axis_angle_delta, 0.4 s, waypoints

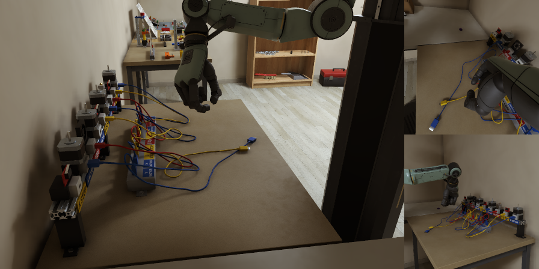R 441 -118 133, -33 20 -92, 86 46 -21, 8, tips 22 37 129, 24 75 131, 8 53 89, -14 49 79. Base. Camera 834 571 434, -42 -80 -43, -88 47 -1

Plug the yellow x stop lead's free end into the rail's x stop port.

position: -3.3 1.6 -0.5; rotation: 0.20 0.01 0.98 23.2; gripper: 0.7; thumb: 0.0 0.0 0.0; index: 0.0 0.0 0.0; middle: 0.0 0.0 -0.1; ring: 0.0 0.0 -0.1
base: 0.0 0.0 0.0
